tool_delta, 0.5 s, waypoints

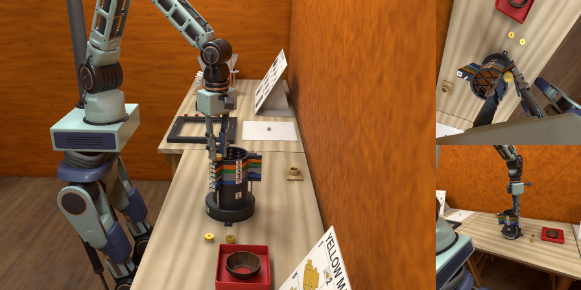R -5 493 1114, 0 100 0, -80 0 -61, 24. Base. Camera 718, 0 39 92, 100 1 0

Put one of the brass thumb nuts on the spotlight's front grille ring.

R500500503500500629491
